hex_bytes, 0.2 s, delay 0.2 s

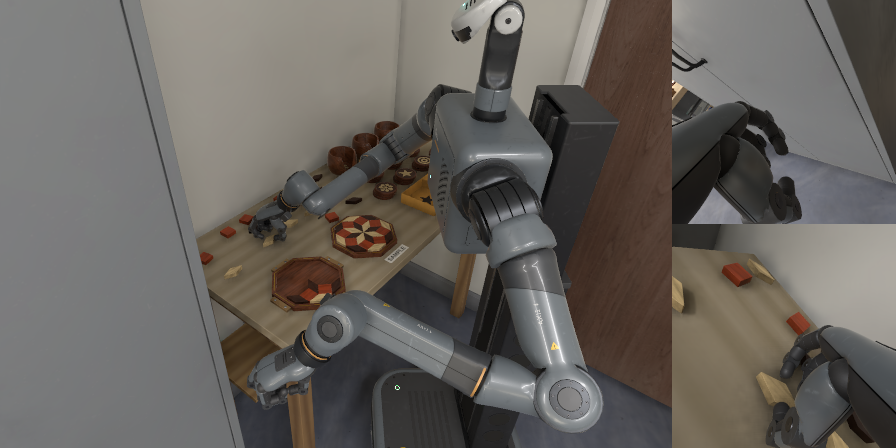R -202 860 1097, 0 100 0, -93 0 36, 15, tips 17 25 108, 26 68 109, 6 44 74, -13 40 67. L -107 763 510, 0 100 -1, 99 1 16, 13, tips 17 -26 108, 26 -67 109, 6 -44 74, -13 -40 67. Base. Camera 868, -1 59 80, 100 1 0

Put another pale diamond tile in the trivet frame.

800800800800800800ECE80082C8007F47C7800800800800800800800800800800800800800DD6800800800800800800800800800800800800800800800
